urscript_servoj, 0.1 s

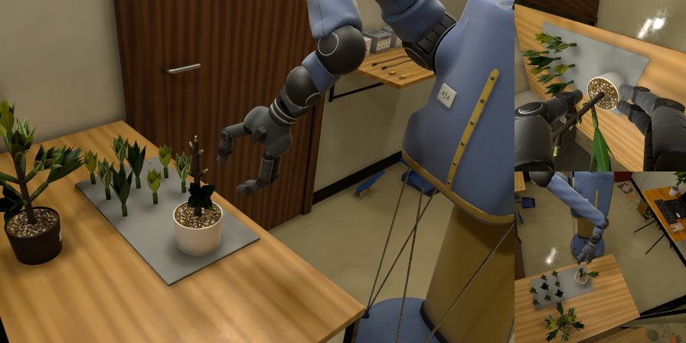R joints 134 4 -127 118 -70 8 69, 709 -42 198, 39 -35 -85, -43 75 -50, 58, tips 0 -41 177, 15 39 178, -15 39 178. Torso joints 623. Base. Camera 1019 827 772, -33 -78 -53, -93 36 4
servoj([2.3450, 0.0773, -2.2085, 2.0565, -1.2275, 0.1458, 1.1988])
rq_move(159)
set_thumb([0.000, -0.041, 0.177])
set_index([0.015, 0.039, 0.178])
set_middle([-0.015, 0.039, 0.178])
set_torso([0.623])
set_base([0.000, 0.000, 0.0000])

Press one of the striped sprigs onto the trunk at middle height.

servoj([2.3329, 0.1865, -2.2379, 2.1490, -1.1804, 0.0207, 1.3128])
rq_move(158)
set_thumb([0.000, -0.040, 0.177])
set_base([0.000, 0.000, -0.0001])
